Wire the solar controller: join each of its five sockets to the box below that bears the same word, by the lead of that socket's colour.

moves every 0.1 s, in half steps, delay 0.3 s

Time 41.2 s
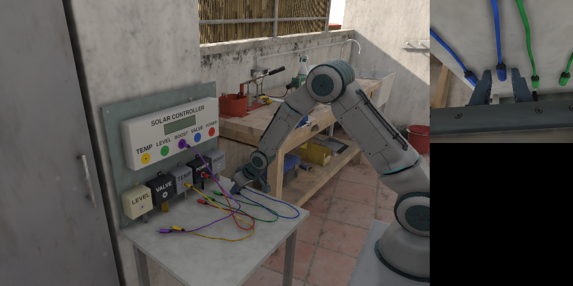C522 R509653506461582542427500432028e568533443

hold
hold
R511490487
R520480474
R529466458
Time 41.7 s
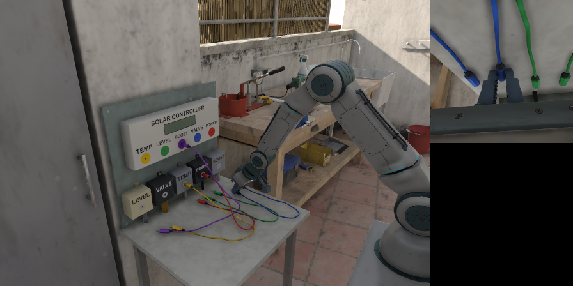C522 R509653506461582542427500432012e568533443

R533462450
R529464449
R519472454
R512474456
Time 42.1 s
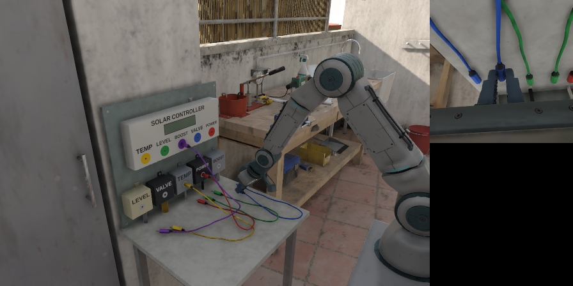C522 R513649501461582542427500431012e571529439

R509472452
R504472450500498500500
R499474449
R496476452500498498500
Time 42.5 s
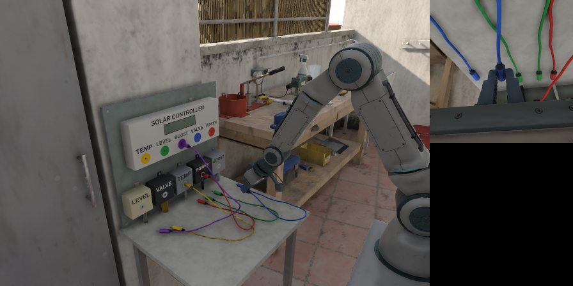C522 R518641490461582542427500432012e576522429

R492476452
R486478452
R481480451498498500500
R476480453
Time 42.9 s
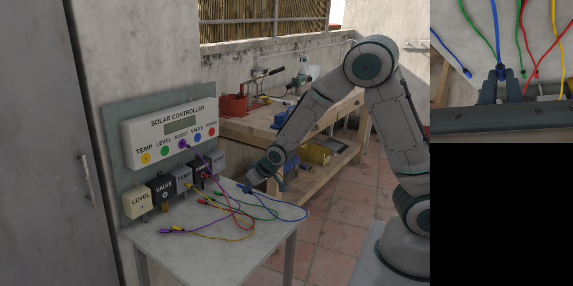C522 R517636479460582541428500430012e579518418

R474480455500498500500
R470482456
R469486460500498498500
R464488464
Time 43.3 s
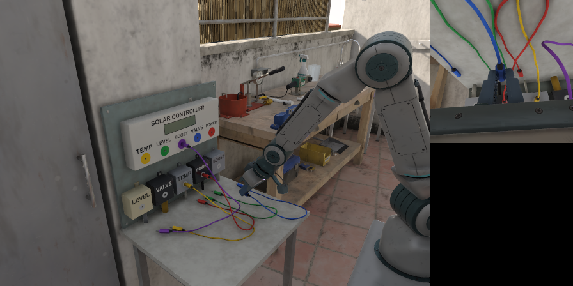C522 R513631468460582540429499430012e580516408

R460488465500498500500
R456490464
R453490469500498500500
R452492475500498500500
